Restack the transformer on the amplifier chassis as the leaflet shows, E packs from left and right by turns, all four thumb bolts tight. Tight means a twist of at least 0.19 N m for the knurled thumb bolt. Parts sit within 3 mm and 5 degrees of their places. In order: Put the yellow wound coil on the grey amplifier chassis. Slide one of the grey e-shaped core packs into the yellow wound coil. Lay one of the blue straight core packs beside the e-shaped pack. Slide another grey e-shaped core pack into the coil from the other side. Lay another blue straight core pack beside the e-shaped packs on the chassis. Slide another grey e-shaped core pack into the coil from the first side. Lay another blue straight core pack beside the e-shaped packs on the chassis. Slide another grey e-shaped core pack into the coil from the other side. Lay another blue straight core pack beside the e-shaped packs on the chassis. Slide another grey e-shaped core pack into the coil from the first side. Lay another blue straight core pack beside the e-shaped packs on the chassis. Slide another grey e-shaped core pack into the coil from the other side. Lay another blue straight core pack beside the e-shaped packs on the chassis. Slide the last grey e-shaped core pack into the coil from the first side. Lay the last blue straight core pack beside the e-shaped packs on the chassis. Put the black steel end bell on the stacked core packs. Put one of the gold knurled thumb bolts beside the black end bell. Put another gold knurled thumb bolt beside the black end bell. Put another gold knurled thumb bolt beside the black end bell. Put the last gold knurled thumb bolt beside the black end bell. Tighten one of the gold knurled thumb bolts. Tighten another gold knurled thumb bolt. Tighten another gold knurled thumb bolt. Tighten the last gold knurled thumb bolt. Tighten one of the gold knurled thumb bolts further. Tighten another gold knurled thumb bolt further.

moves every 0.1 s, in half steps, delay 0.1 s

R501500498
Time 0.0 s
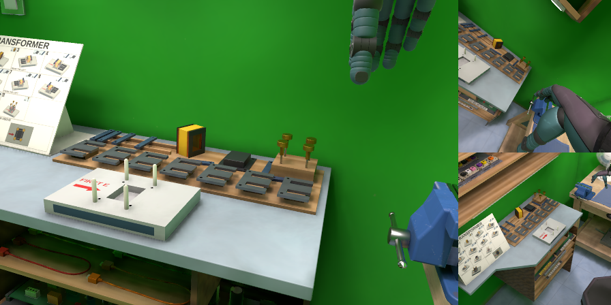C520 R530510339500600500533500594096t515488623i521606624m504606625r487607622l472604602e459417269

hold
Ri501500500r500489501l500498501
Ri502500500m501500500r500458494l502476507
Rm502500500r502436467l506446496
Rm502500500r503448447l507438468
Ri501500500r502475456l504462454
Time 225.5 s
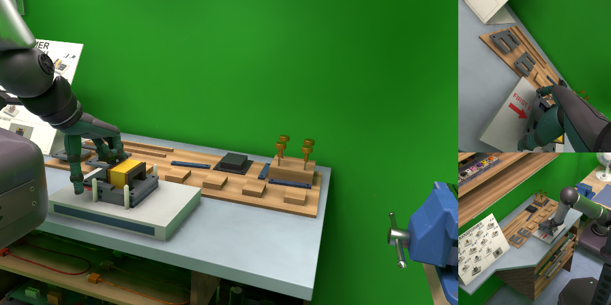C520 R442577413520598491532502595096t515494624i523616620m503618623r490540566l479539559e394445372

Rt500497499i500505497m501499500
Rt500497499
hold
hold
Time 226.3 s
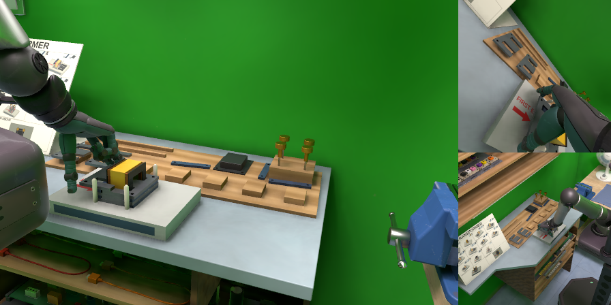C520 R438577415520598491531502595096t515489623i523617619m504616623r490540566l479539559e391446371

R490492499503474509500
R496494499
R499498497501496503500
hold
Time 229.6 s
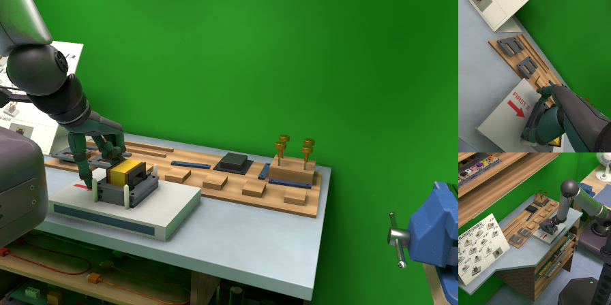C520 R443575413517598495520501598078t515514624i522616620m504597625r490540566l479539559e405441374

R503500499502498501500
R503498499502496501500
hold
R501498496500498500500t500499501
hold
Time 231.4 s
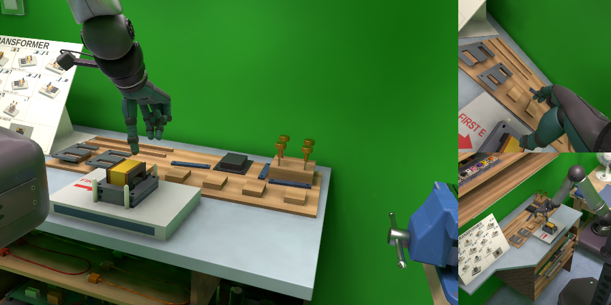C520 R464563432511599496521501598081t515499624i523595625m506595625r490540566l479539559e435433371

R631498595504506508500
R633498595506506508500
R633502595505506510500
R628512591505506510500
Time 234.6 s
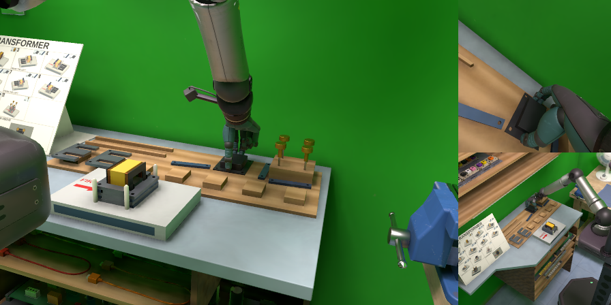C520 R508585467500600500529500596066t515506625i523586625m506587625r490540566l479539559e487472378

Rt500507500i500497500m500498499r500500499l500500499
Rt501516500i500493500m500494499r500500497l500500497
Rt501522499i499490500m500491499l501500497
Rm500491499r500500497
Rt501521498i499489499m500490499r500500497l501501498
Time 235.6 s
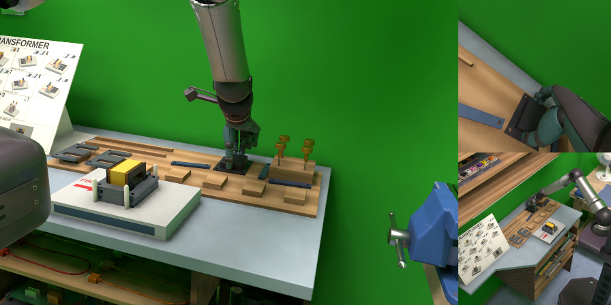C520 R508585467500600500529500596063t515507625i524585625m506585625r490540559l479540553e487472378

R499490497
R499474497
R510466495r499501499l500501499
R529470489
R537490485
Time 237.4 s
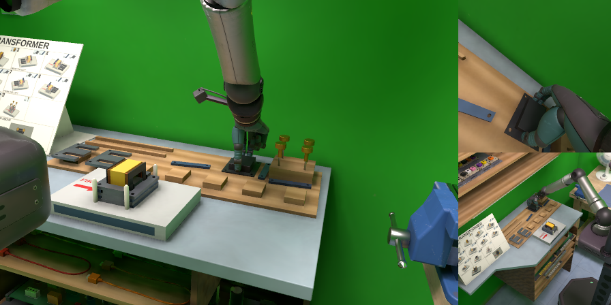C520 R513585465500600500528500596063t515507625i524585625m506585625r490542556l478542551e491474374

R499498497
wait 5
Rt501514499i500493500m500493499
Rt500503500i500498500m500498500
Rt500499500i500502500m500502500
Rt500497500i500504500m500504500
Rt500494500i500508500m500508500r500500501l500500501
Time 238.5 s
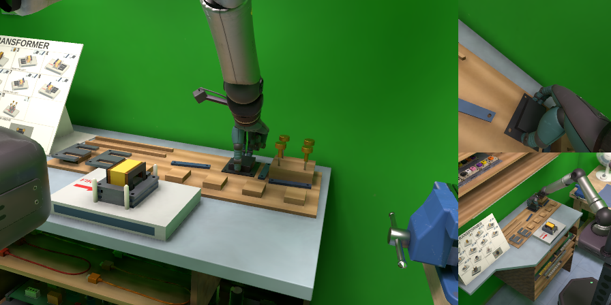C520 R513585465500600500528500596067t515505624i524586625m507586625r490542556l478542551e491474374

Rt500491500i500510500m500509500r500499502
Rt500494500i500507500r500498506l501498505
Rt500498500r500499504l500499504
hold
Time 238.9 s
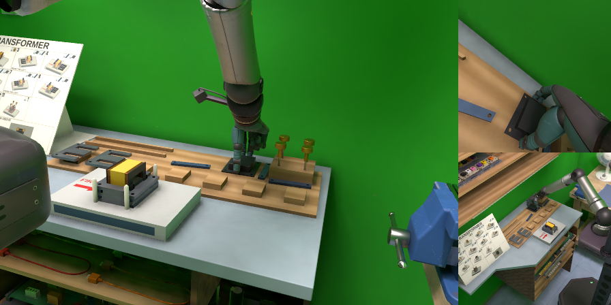C520 R513585465500600500528500596084t515497624i524596625m507595625r490541560l479540554e491474374

Rr500500502l500500502
hold
Rr500500502l500500502
Rr500500502
Rr500500502l500500501
R499492497r500500502
R499476497
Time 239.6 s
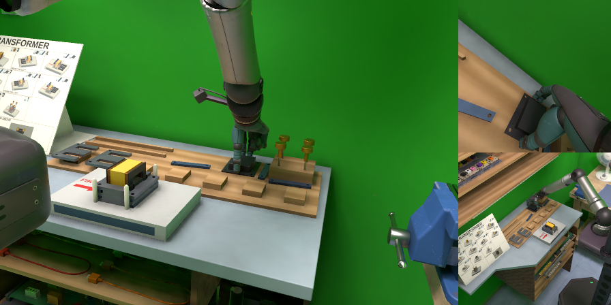C520 R513585465500600500528500596084t515497624i524596625m507596625r490541564l478540558e491474374

R499452497l501499501
R501426498
R499414497
R499420497
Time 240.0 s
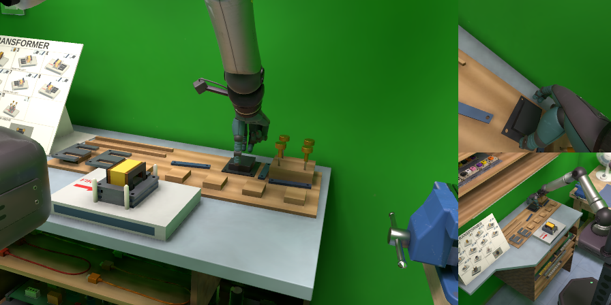C520 R513578465500600500528500596084t515497624i524596625m507596625r490541566l479539559e491469372

R498436499
R501462498
R501484498
hold
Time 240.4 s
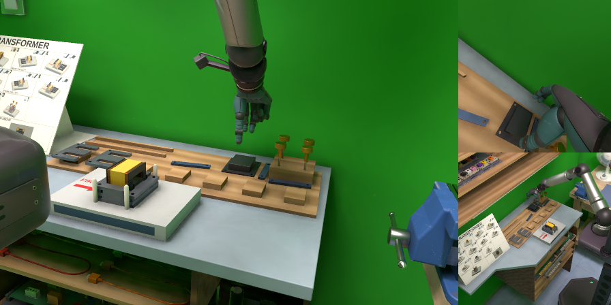C520 R513566465500600500528500596084t515497624i524596625m507596625r490541566l479539559e490462369

hold
hold
Rt500499500i498502500m499491499
Rt500496500i495505500m498472490
Rt500492499i493508499m499454469
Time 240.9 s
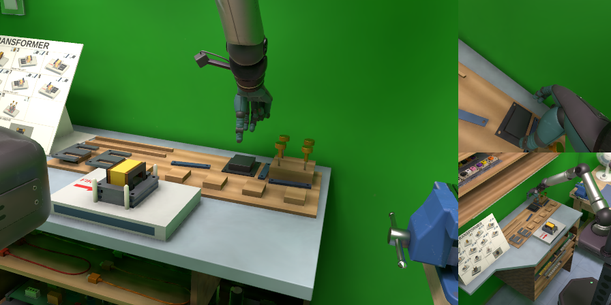C520 R513566465500600500528500596082t515497624i523597625m506591625r490541566l479539559e490462369

Rt500492498i493507498m500459455
Rm502477461
hold
Rt500499500
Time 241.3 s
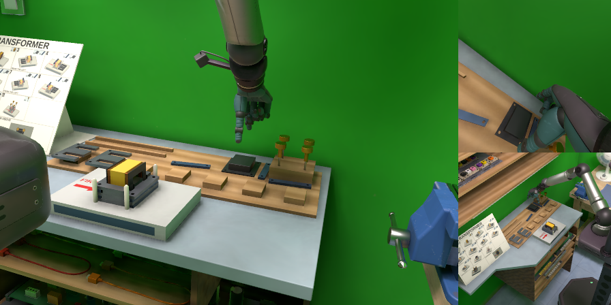C520 R513566465500600500528500596070t515489623i515603625m506544578r490541566l479539559e490462369

Rm500500498
Rm500500499
hold
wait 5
R491482497500510500500
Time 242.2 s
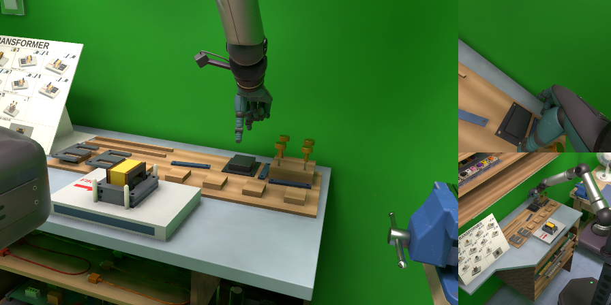C520 R513566465500600500528500596070t515488623i515602625m506544574r490541566l479539559e490462369

R482468498500522500500
R463468496500542500500
R449482494500560500500e349446572
R441492493500574500500e320462583
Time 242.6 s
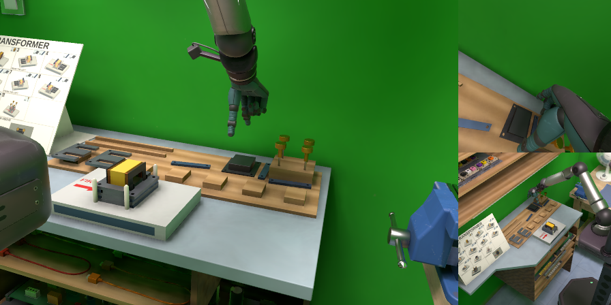C520 R509562465499600500543501590070t515488623i515602625m506544574r490541566l479539559e481455372

R439494494501580498500e311486580
R437494494499586497500e312508570
R430494494499594496500e327528556
R425502492499600496500
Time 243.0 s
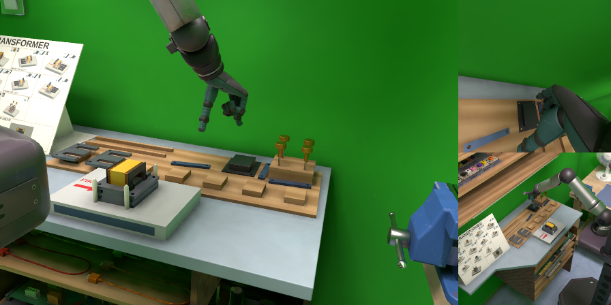C520 R498562464499600500581501558070t515488623i515602625m506544574r490541566l479539559e449451386

R422518493499602496500
R427544492499594497500
R444576492498574499500
R463594492500548500500
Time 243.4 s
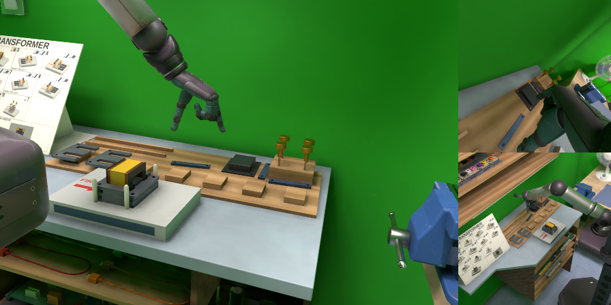C520 R485566463501600500600499503070t515488623i515602625m506544574r490541566l479539559e427460394

R483584494500526500500
R493558496
R499528496
hold
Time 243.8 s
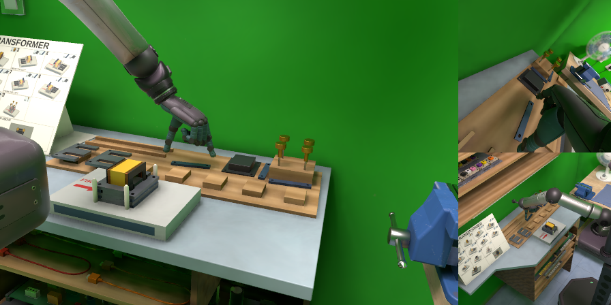C520 R482580462501600500599499486070t515488623i515602625m506544574r490541566l479539559e423474399

hold
R501500498
hold
hold
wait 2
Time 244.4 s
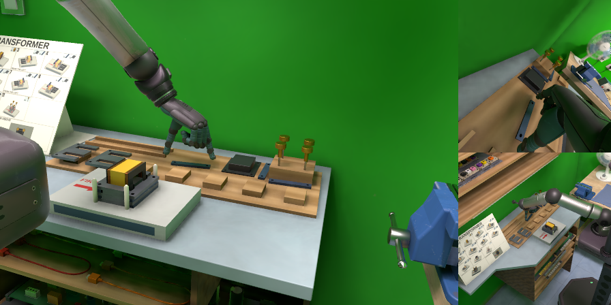C520 R482581462501600500599499486070t515488623i515602625m506544574r490541566l479539559e423475400

hold
R503498497
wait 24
R503512497
R506524496
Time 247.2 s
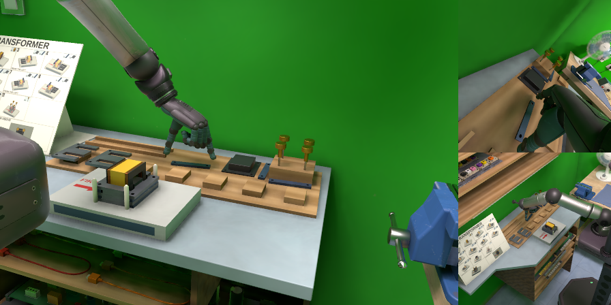C520 R482580462501600500599499486070t515488623i515602625m506544574r490541566l479539559e424475400

R506532496
R503526497
R501516496
hold
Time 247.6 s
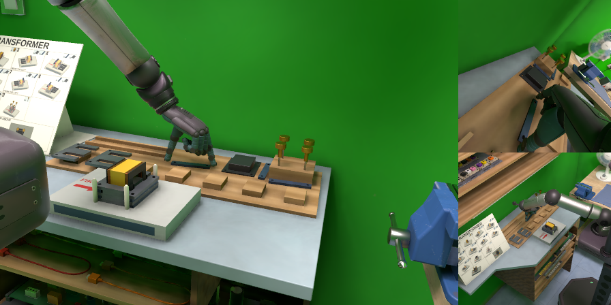C520 R482585462501600500599499486070t515488623i515602625m506544574r490541566l479539559e424478401

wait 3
R501498498
hold
Rt500502501i500499501
Rt500510501i500495500
Rt500509501
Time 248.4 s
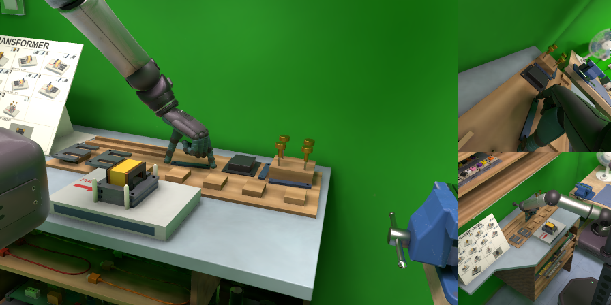C520 R482586462501600500599499486070t515488623i515602625m506544574r490541566l479539559e424479401

Rt500506501i500496500
Ri500495502m500500499
Rt500505503i500492503m500500497r500500497l500500498
Ri500492502
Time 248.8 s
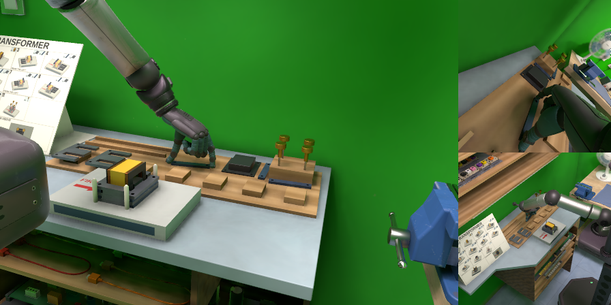C520 R482586462501600500599499486064t515492624i515600625m506544574r490541566l479539559e424478401

Ri500492501m500500497r500500497l501500497
Rt500507502m500500497r500500497
Ri500494501m500500497l501501498
hold
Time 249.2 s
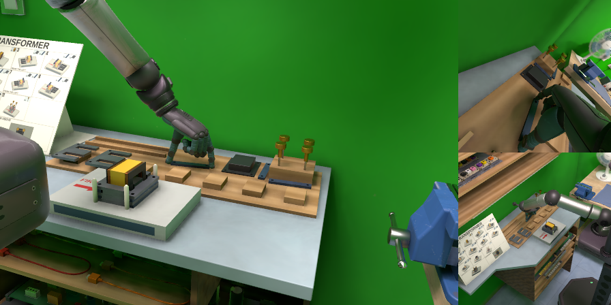C520 R482586462501600500599499486065t514491624i515598625m506544570r490541562l479539556e424479401

Rm500500497r500501498l500501498
hold
R501500498500494500500
R501500498500486500500
R501498498501476498500
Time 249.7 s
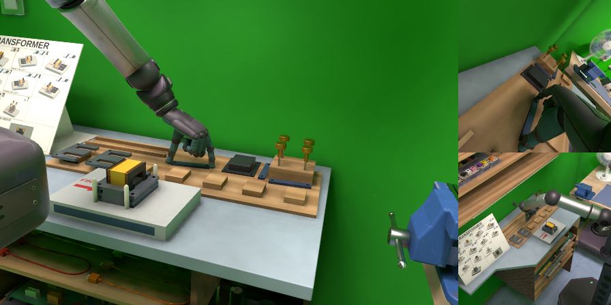C520 R482586462501600500599499488064t515492624i515599625m506544566r490541559l479541554e424478401

R499498497501468498500
R498498499500464500500
R501500498500462500500
R501500498500464500500
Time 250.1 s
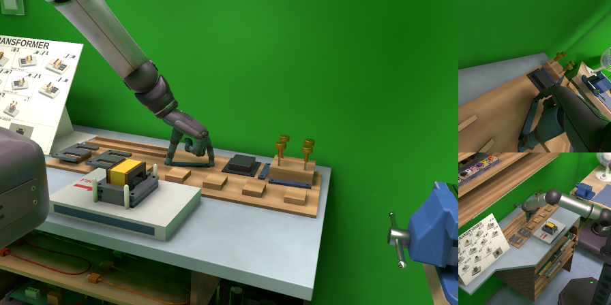C520 R482586462501600500600499507064t515492624i515599625m506544566r490541559l479541554e423475400

R501500498500470500500
R501500498500480500500
hold
R501498498t499506501
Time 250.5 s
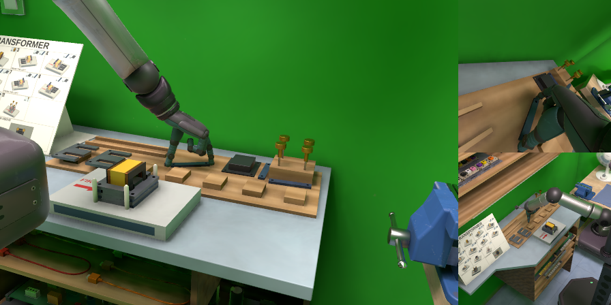C520 R482586463501600500597499524064t515492624i515599625m506544566r490541559l479541554e423472399

hold
hold
hold
Rt500503501i501497501
Rt501500500i500501500
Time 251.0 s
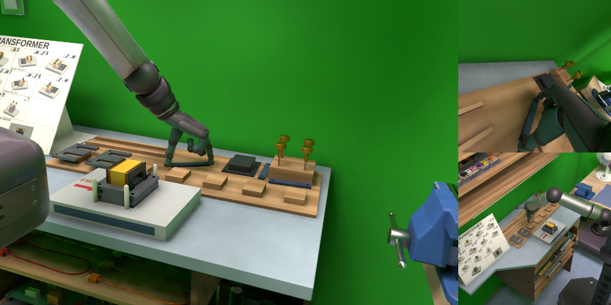C520 R482586463501600500597499525065t515491624i515599625m506544566r490541559l479541554e423472399

Rt500498500i500502500
Rt500496499i499504499
Rt500496499i500506498m500500502r500500502l500500502
Ri500504498m500500505r500499504
Rt500499500m500500506r500499505l500500503
Rm500500505r500499503
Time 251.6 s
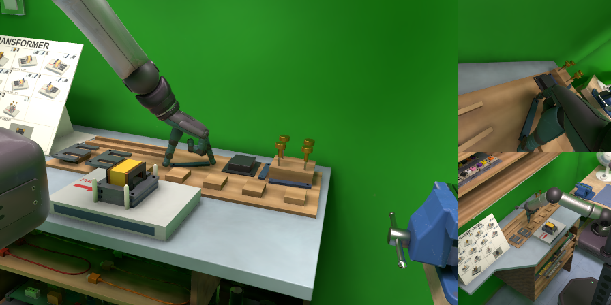C520 R482586463501600500597499525071t515487623i515603624m506544568r490541561l479540555e423472399

Rm500500503r500500502l500500502
Rr500500502
Rm500500501
Rl500499501
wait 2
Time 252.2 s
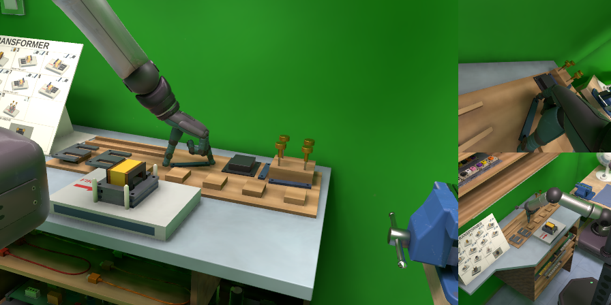C520 R482586463501600500597499525070t515487623i515602625m506543574r490540566l478540559e423472399

Rl501499501
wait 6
R501474496t500516502i500490501
R501452496500494500500t500517501i500489501
R503452497500468500500t500514499i500491500
R505472497500436500500t500509493
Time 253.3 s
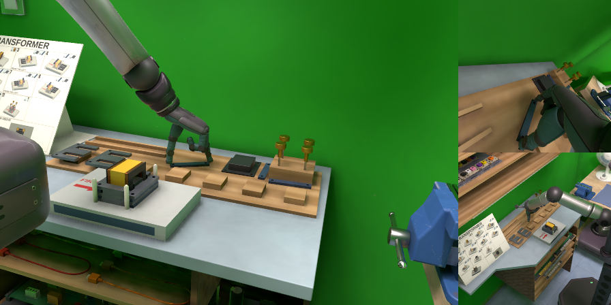C520 R482583463501600500597499526054t515499625i515593627m506543574r490540566l479539560e423469398

R505490497500412500500t501511486i500495491
R504496499500400500500t501510484i500491485
R505500497499400502500t501510488i501490483
R505500497499402502500t501511494i501491489
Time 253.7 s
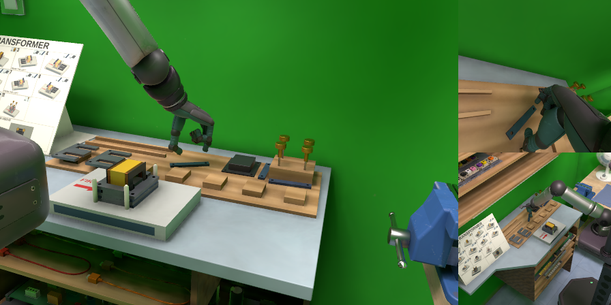C520 R483579463501600500575499566035t516514612i515583619m506543574r490540566l479539560e430461394

R505498497501418503500t501508498i502490495
R503496499502436501500i501491499
R501496498502450501500t500501500i501495500
R501500498502456501500t500499500i500497500
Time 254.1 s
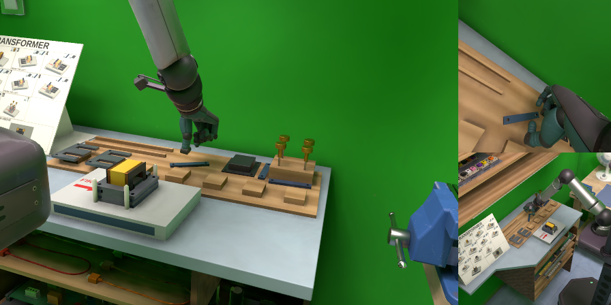C520 R483580463501600499531500595019t517524606i517571608m506543574r490540566l479539560e458456387

R504498499501458503500t500499500
R504498499501454503500t500499500
R506496500501450503500t500503499i501495498m500500499r500500499l500500499
R506500500502446501500t500501500i500499500m500500501r499500500l500501500
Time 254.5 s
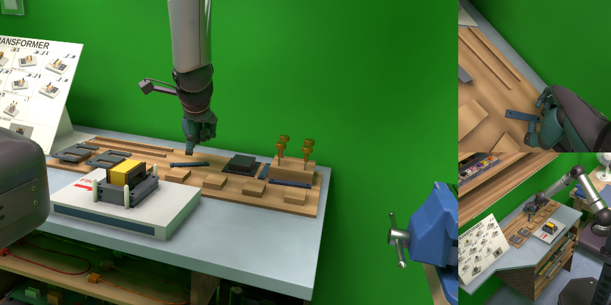C520 R483580463501600499504501600018t517523606i517568608m506543574r490540566l479539560e488466373

R504514499502456501500t500504499i500496499m500500499r500500498l500501499
R500528500502470501500t500501501i499503501m500500501r500500501l500500501e537586477
R498526499
Rr500500501
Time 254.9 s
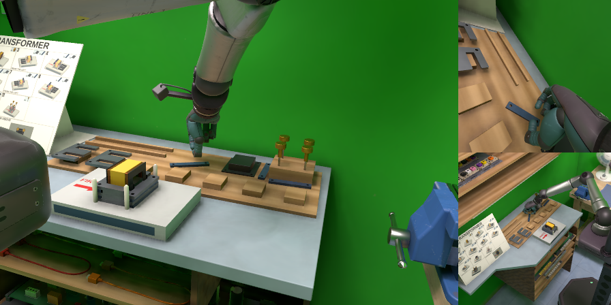C520 R484582463501600500477500597013t517526606i518565607m506543574r490540565l479540559e506487361

Ri500501500
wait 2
R498500499
R496502499
R494514498
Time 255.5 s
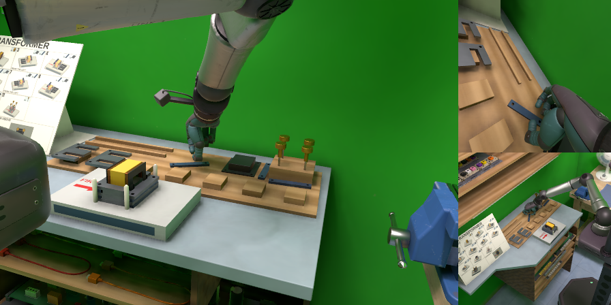C520 R484584463500600500475500597015t517526607i517568607m506543575r490540566l479539560e506489361

R492528499499500502500
R494532500
R496528499
R499516497
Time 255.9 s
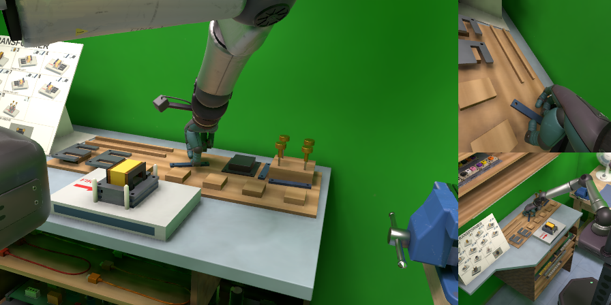C520 R483588463500600500475500597015t517526607i517568607m506543575r490540566l479539560e506492362

hold
hold
hold
Rt501505500i501495501
hold
